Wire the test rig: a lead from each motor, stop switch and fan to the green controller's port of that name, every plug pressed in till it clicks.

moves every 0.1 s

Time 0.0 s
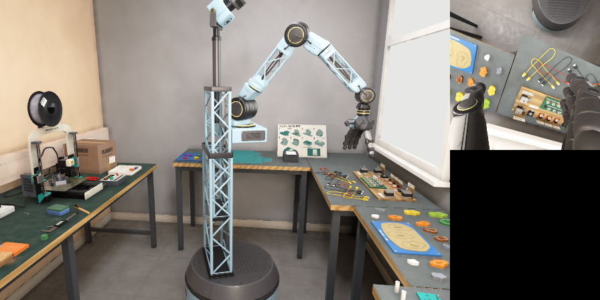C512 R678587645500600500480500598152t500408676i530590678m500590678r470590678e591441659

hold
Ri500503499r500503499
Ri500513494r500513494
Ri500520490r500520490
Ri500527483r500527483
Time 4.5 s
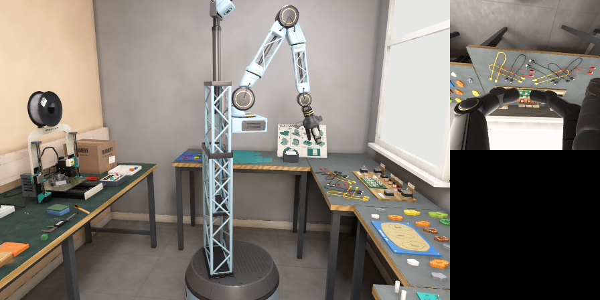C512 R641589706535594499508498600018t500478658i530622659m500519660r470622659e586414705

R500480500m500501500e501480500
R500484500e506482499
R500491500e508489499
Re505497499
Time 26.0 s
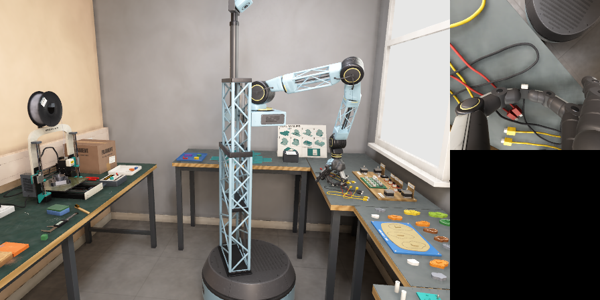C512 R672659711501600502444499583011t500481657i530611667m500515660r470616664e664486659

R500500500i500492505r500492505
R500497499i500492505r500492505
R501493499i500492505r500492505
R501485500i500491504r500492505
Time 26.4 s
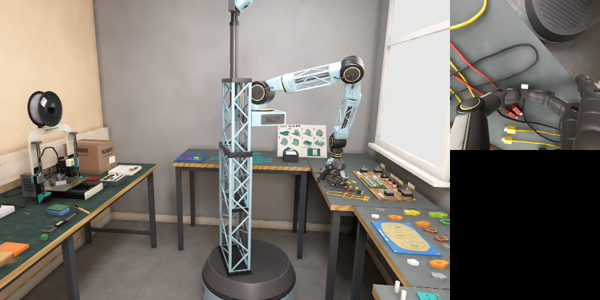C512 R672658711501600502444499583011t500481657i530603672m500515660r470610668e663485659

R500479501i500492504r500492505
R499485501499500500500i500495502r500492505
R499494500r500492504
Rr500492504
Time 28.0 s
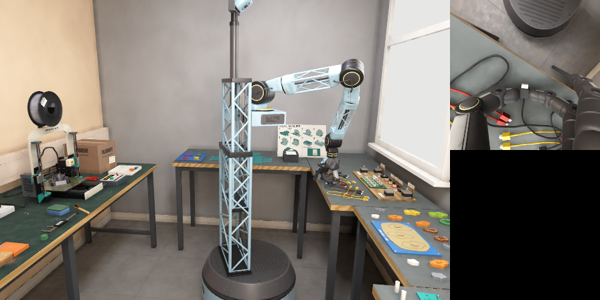C512 R665658718498600507462492592015t500479658i530595676m500517660r470597675e662490652

Rt500494500i500510495m500506500r500508496
Rt500495500i500517491m500506500r500512494
Rt500498500i500517490m500503500r500525484
R500501501i500516490r500520486
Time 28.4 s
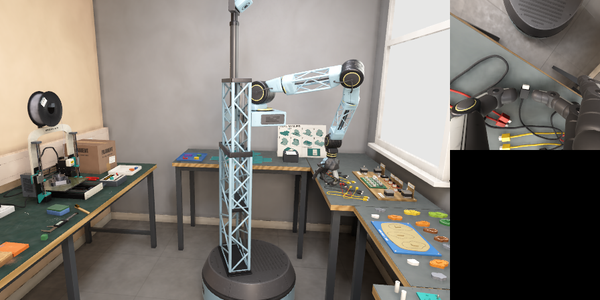C512 R665659718498600506462494592025t500474658i530609668m500523660r470610668e662491653

Rt500501500i500513491r500518486
R500499499i500510492r500507494
R500495499r500502498
R500489500
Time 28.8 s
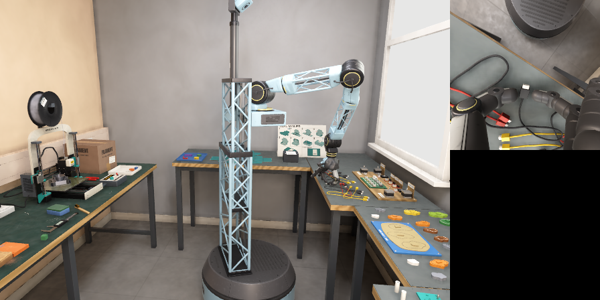C512 R665658718498600505461495592024t500475657i530622659m500523660r470625657e663490654

R500482500i500503497
R500478500
R500477500i500504496
R500479500
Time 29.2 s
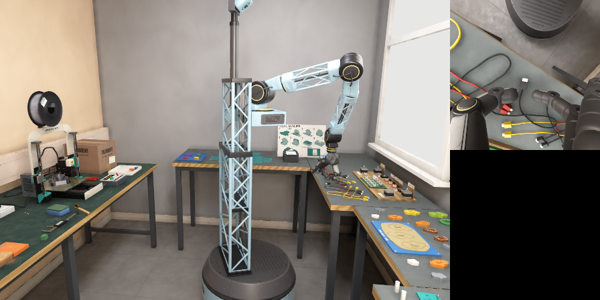C512 R664649718499600505461495592024t500475657i530622660m500523660r470624657e660481655

R500488500
hold
R500500500
hold
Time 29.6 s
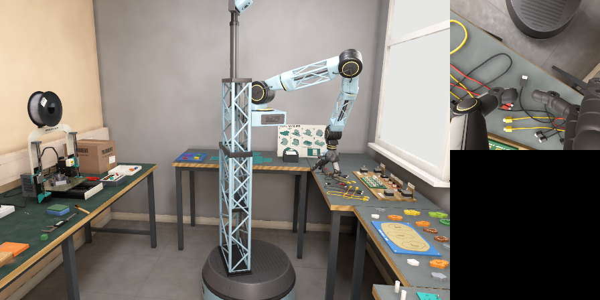C512 R665646718498600505461495592024t500475657i530622660m500523660r470624657e660477655

R500499500501499500500t500502500i500503497m500498500
R500497500504493498500t500501500m500499500
R500495500508486496500t500503499i500501499m500495498r500497503
R499494499512478494500t500502500i500504497m500498500r500501500
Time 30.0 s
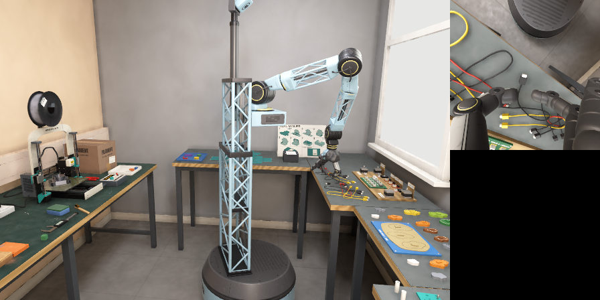C512 R665645718500599510451491587021t500476657i530621660m500521660r470624657e657476652

R500493498513472493500i500503497m500497499r500499501
R500493498511468492500t500500501i500504497m500500501r500501499
R501494499509466491500t500501500i500501499m500498500
R500495500507465492500t500501500i500501499m500501501r500504496
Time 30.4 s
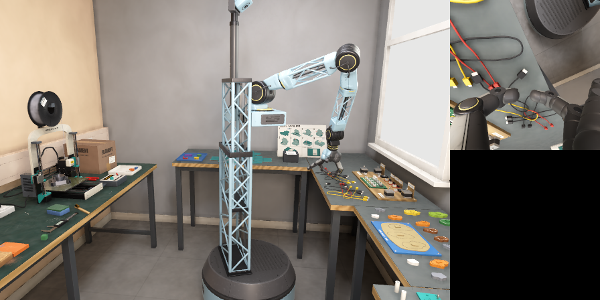C512 R665642718502596528417487554018t500478658i530625657m500519659r470622659e654471650

R501494499504465493500
R502494500502466494500i500503497
R502495501500467495500
R501495501499467497500r500504496e514483557
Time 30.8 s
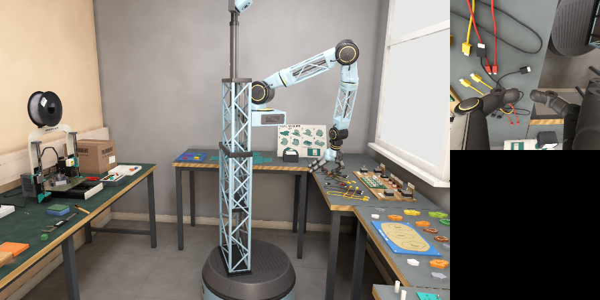C512 R665640718496595532400494505018t500478658i530622659m500519660r470622659e659462668

R501496501498466499500e513486559
R502496501497465500500e511489559
R502496501497465501500
R503496502497465503500
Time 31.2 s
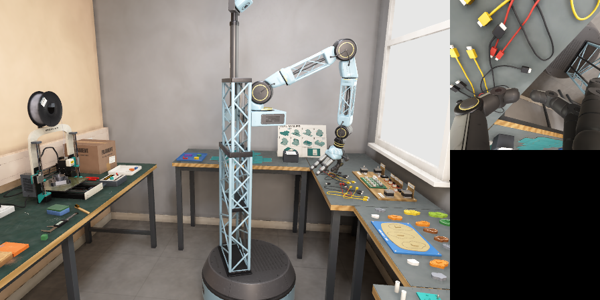C512 R665638718482596523411495454018t500478658i530622659m500519660r470622659e663457691

R503496503497466505500
R503498504497466507500
R503502503498466509500e507513551
R503505503499466511500
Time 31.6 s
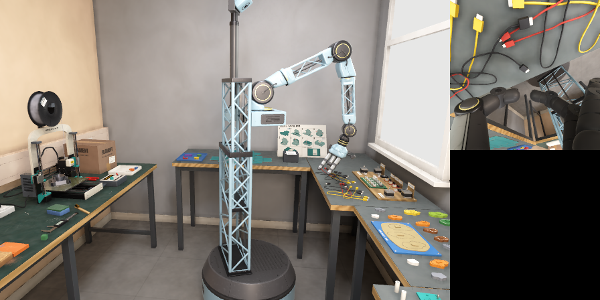C512 R666637718465593507447487417018t500478658i530622659m500519660r470622659e665459715

R503506503499467514500
R503506503499468516500
R502506504500469517500
R501507503502470519500e510536523
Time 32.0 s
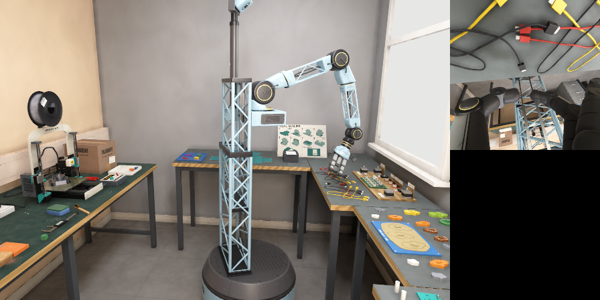C512 R667639718447583485496480402018t500478658i530622659m500519660r470622659e669470731

R501508503502473521500e510539517
R501509502502479518500
R501510502502486513500
R500507501501493507500
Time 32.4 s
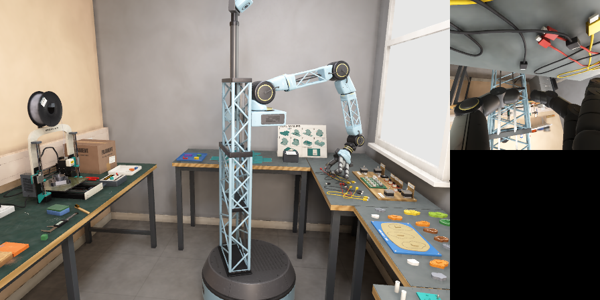C512 R667642719435569469531487406018t500478658i530622659m500519660r470622659e672485736

hold
hold
R499511499500501500500
R499522497500502500500
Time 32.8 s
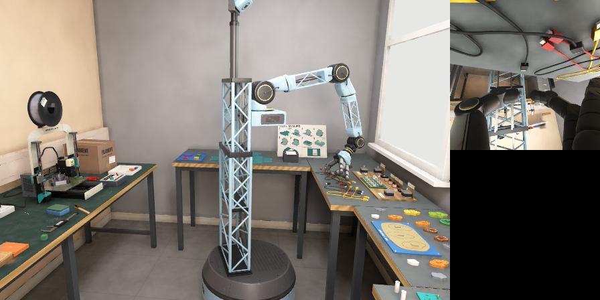C512 R667644719434567468533488406018t500478658i530622659m500519660r470622659e673488737

R499526496500502500500
R499522497500502500500
R498513499
hold
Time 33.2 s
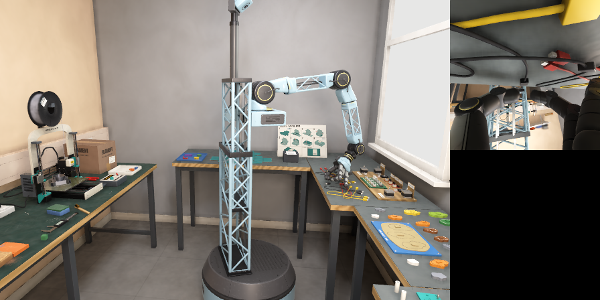C512 R666653717432567469531488406018t500478658i530622659m500519660r470622659e675497736

hold
hold
R501509499
R501517499
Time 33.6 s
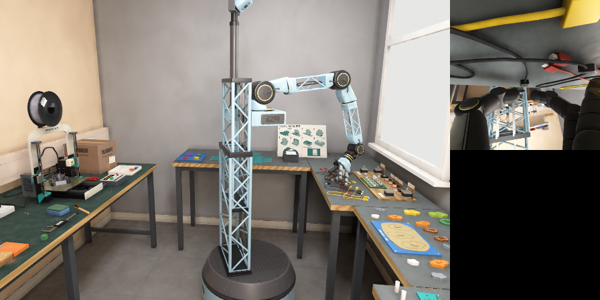C512 R666655717433567469531488406018t500478658i530622659m500519660r470622659e675498736

R500514499
hold
Ri500502498
Ri500504496
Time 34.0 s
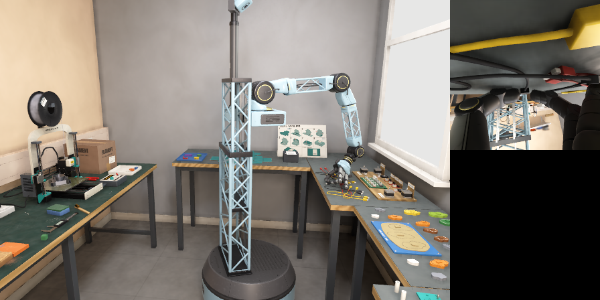C512 R666658717433567469531487406017t500479657i530623658m500519660r470622659e675502736

hold
Ri500504495
R501502500t500499501
R501502500501500500500t500501501i500502498m500498500r500503497
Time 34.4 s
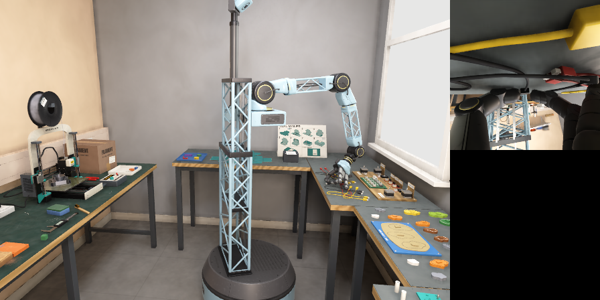C512 R666658717433567469531487406017t500479657i530624658m500519660r470622659e675502736

Rt500504501i500501499m500495500
hold
Rt500504500m500495500
Rt500500501m500499500
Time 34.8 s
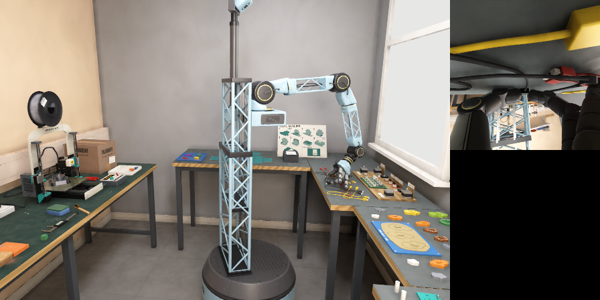C512 R667658717433567469530487406011t500482658i530624658m500516660r470621660e675501736

Rt500502498i500499500m500494497r500502498
Ri500499501r500501499
Ri500498502r500501499
Rt500503499r500501499
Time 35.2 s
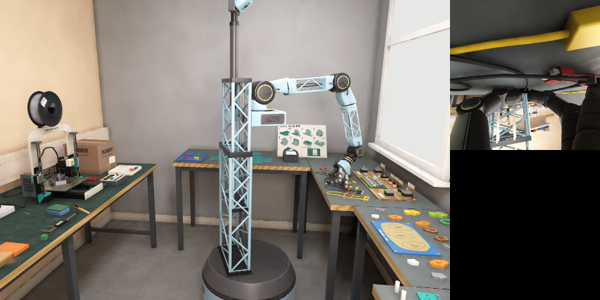C512 R667658717433567469530486406010t500481657i530623659m500515660r470619662e675501737

R500499500i500497502m500493497r500501499
R499494500t500504499i500497503r500501499
R499488500t500505498i500496503m500492496r500501499
R499484500t500506497i500494504m500491495r500501499
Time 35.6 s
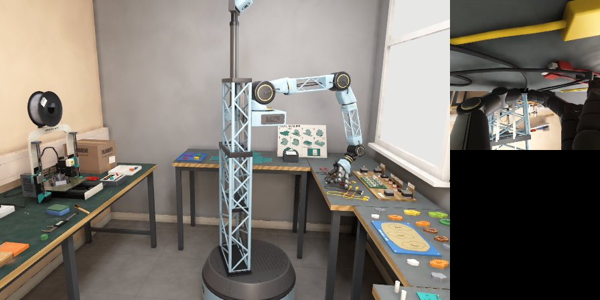C512 R666656717433567469530487406010t500481658i530620661m500514660r470617664e675499736

R500488500i500495504m500490495r500501499e499488495
Rt500507497i500492506m500489495r500499500
Rt500507496i500492505m500489494r500499501
Rt500508496i500492505m500488494r500499501
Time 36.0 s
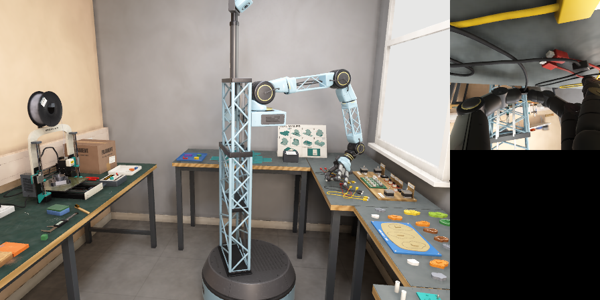C512 R667653717433568469531488406010t500481658i530611667m500514660r470612668e675496735

Ri500492505m500487493r500499500
Rt500509495i500492505m500486492r500498501
Ri500492505r500497502
Ri500494503m500485492r500493504
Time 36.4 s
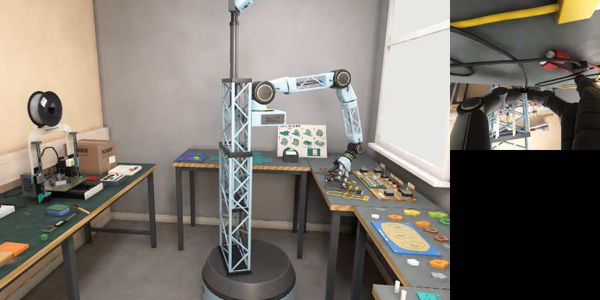C512 R667653717433567469531488406009t500481658i530602673m500514660r470610669e675496735

hold
Rt500510494i500496501m500484491r500495503
Ri500496502r500495503
hold
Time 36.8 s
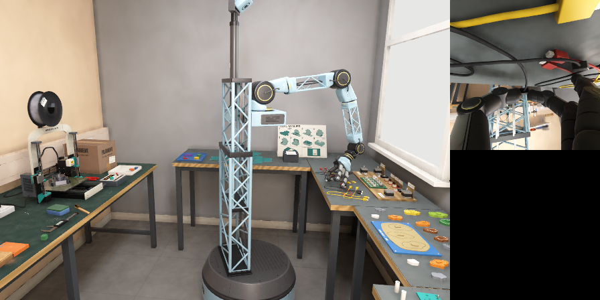C512 R667652717433567469531487406009t500481658i530597675m500514661r470603673e675496735

Rt500511494m500483490
R500498499t500513493m500480488
R502487493502501497500i500499500
R504475484504502493500t500512493i500498500m500481489
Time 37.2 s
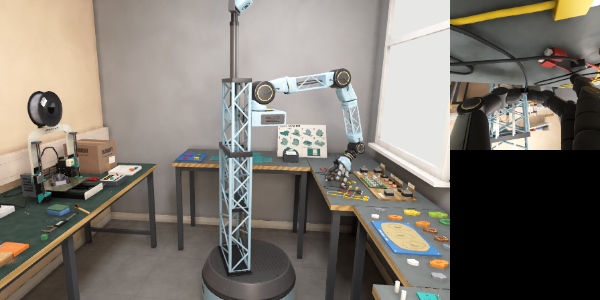C512 R667651716434569470530488405009t500482658i530596676m500514661r470600675e675493734

R507473470507504486500t500511494i500499500m500482490r500499500
R509478458509506480500t500513492m500480487
R512482453510506477500t500515491m500477485r500499500
R512486455509506476500m500476484r500498501
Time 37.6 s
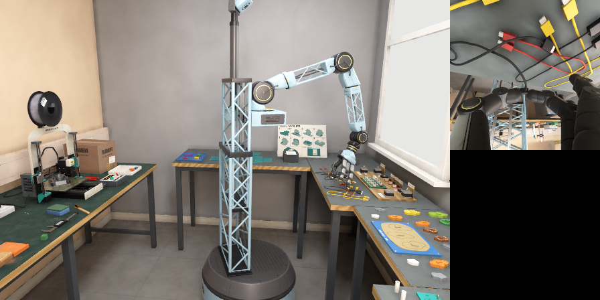C512 R671641701453587484521493402009t500482658i530595676m500514661r470599675e670470716

R512488459508507477500t500516490i500502500m500475484
R516489462507507477500i500503499m500475483r500499500
R522490464506507476500t500517490i500503499m500474483r500501499e481474451
R526491466504508474500t500517489i500502499m500474482e481480452
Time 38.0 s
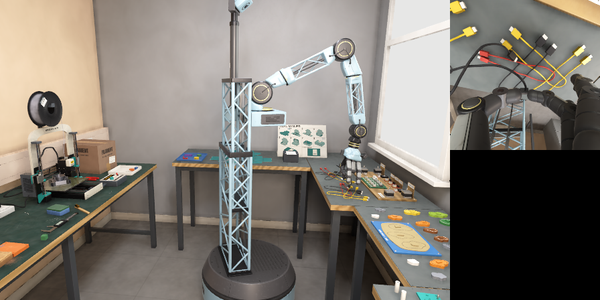C512 R679637685484599498509499400009t500482659i530597675m500514661r470597675e663456694

R536491469502509471500t500518489m500473482
R546492472500509468500t500518488m500472481
R553493478497510468500
R557495485495510469500t500519487i500499500m500471479r500499500
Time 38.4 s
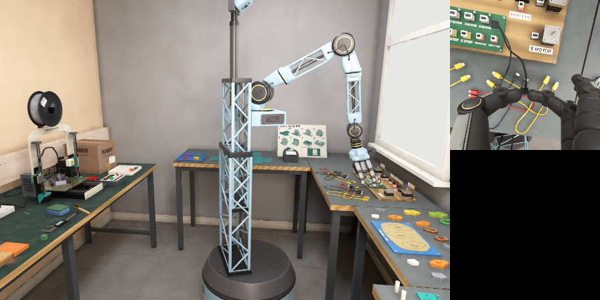C512 R699633673527596497496498400009t500482659i530599675m500514661r470598674e657453676

R559497489492510472500
R559501490490509474500t500520487i500498501m500470478r500498501
R554512492490508478500
R545522494491507483500
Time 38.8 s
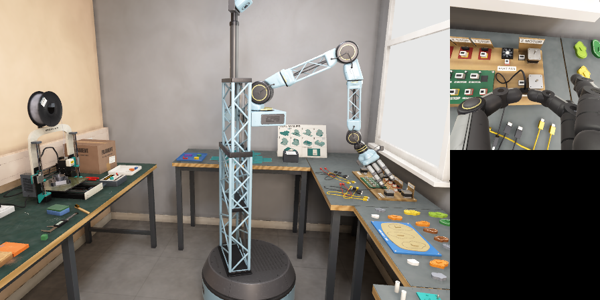C512 R724634667558579481481491402009t500482659i530597675m500514661r470597675e664464681

R528528497494504490500t500520486i500498501m500469477r500498501
R511528501497502495500
R501519501
hold
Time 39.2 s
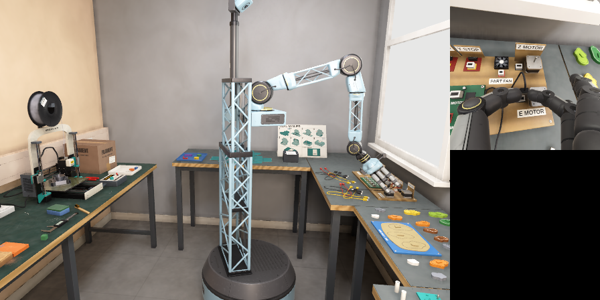C512 R731643666564572474475487404009t500482659i530595676m500514661r470595676e670478684

R500502502t500517489i500497501m500473482r500498501
Rt500514491i500494502m500478486r500494503
Rt500511493i500494502m500483490r500494503
Rt500510494i500498501m500484491r500498501
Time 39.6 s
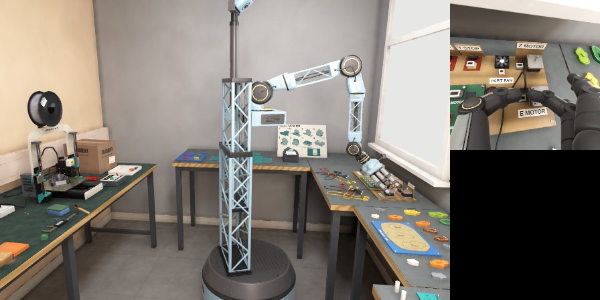C512 R731644666565572474476487404009t500482659i530590678m500514661r470591678e671479684

Ri500502499r500502499
R498503500
R495510501501499501500i500503499r500503498
R494511501502499501500
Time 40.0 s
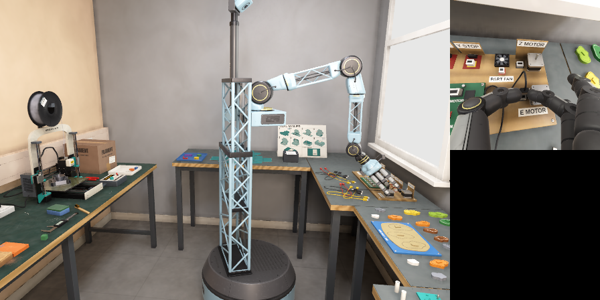C512 R730646667564572475476488404009t500482659i530592677m500514661r470592677e671480684

hold
R498501500
hold
hold
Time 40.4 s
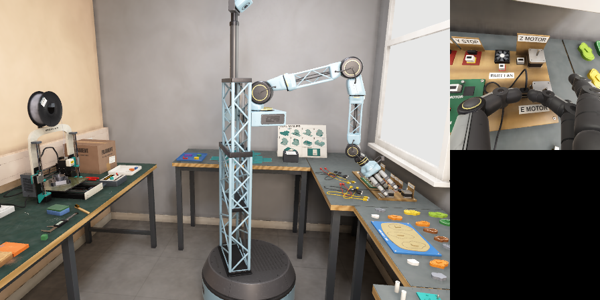C512 R729647667564573476476489403009t500482659i530594677m500514661r470594676e671481682

hold
R500501500
R500502500
R500503500
R500503500
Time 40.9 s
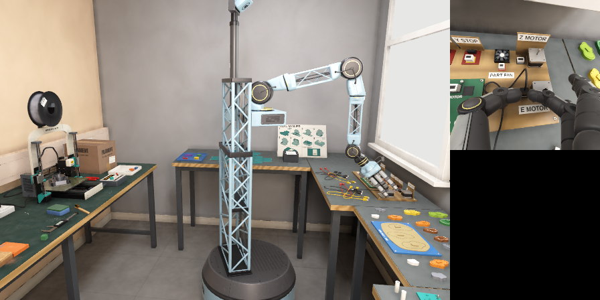C512 R729648667564573476476489403009t500482659i530594677m500514661r470594676e671482682

hold
Rt500512493i500501500m500481488r500501500
Rt500514492m500478486
Rt500516490m500475483
R500501500500499501500t500518488m500471480
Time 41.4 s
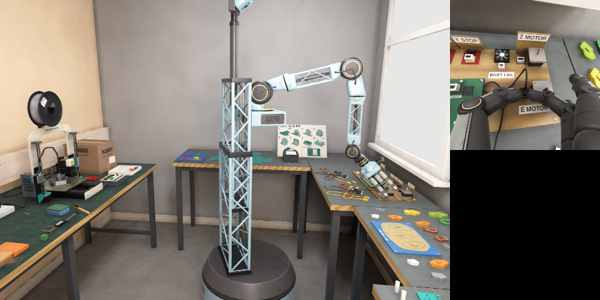C512 R729648667564573476477489403009t500482659i530595677m500514661r470595676e671482682

R500502500501498505500t500520487m500469477
R501503500502497510500
R501503500502498513500
R500503500501499513500
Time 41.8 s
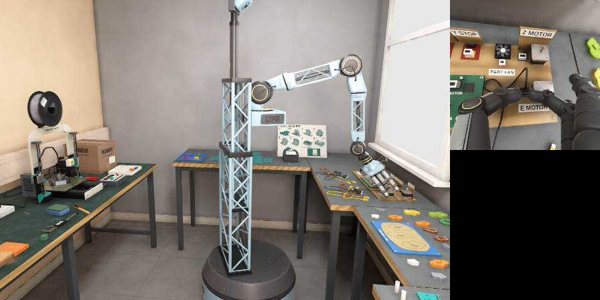C512 R729649667554581479481488403009t500482659i530595677m500514661r470595676e670479683

R500504500499500509500
R500505500496500505500
R500506499495500502500
R500507498494500501500
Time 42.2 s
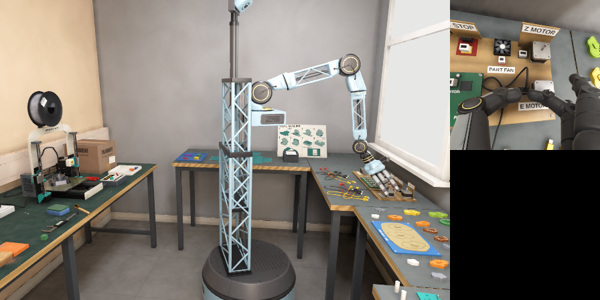C512 R729649667550583475482482403009t500482658i530595677m500515661r470595676e672478692

R499507497494500502500
R499507497494500502500
R499508496494500501500
R499509496494500501500e505512529
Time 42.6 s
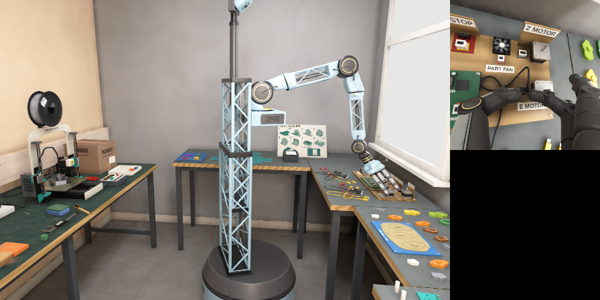C512 R729650667549581469483474405009t500482658i530595677m500515661r470595676e674480703

hold
hold
R500508495
R500508495499500501500
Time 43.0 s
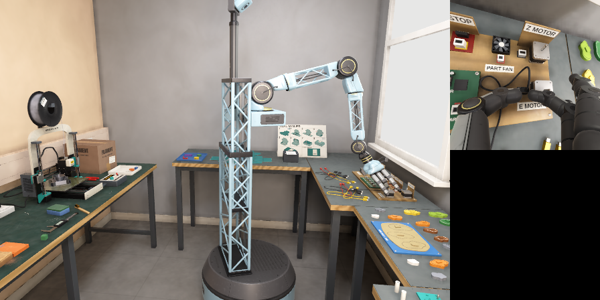C512 R729650667549581467482472406009t500482657i530595677m500515661r470595676e674481708

hold
R500507495
R500503498
R500499500t500515492m500475484
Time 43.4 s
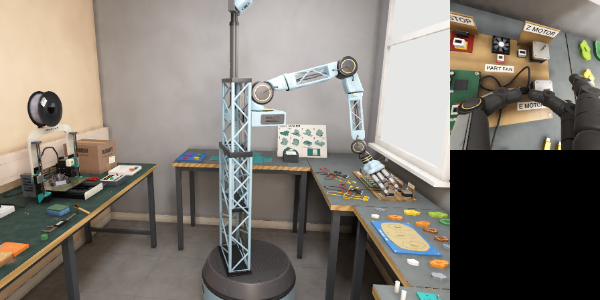C512 R729650667548581467482472406009t500482658i530595677m500515661r470595676e674481708

R501499500t500505497m500491495
R501499500t500500499m500500499
Rt500499500m500501500
Rt500499500
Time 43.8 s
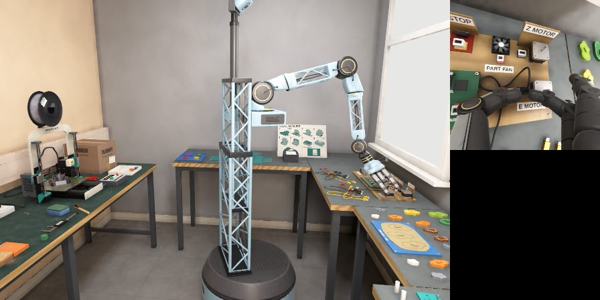C512 R729649667548581466482472406010t500482658i530595677m500515661r470595676e674481709

Rt500498500m500502500
Rt500498500i500507496m500504500r500507497
Rt500499500i500517491m500503499r500518490
R499499500i500517490m500501499r500520489
R499495500502503497500i500516490r500516489
